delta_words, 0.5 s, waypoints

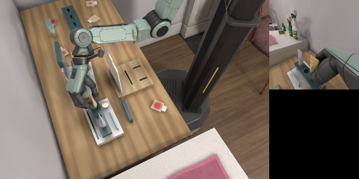R -173 793 380, 40 86 -32, -60 -2 -80, 17, tips 20 38 149, 31 74 150, 8 73 150, -13 52 68. Base. Camera 934, 0 88 48, 100 0 0

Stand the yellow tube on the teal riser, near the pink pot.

R right 1 down 1 away 2 tipaway 0 close 15t502512497i499495499m500494497r500500500 B500500500
